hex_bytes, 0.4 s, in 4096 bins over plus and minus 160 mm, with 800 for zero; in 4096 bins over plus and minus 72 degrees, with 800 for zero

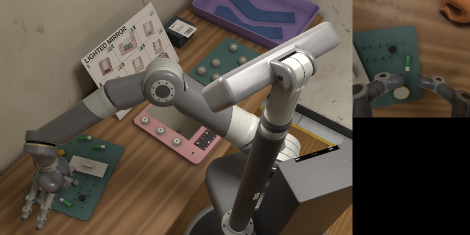R -396 1169 526, -5 99 -9, -50 -10 -86, 22, tips 0 -25 158, 30 124 157, 0 21 160, -30 124 157. Base. Camera 1270, 0 81 58, 100 0 0

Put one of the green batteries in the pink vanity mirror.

7F97DB94880080080EE168008208078008067FC8007FD8018008067FC800800800
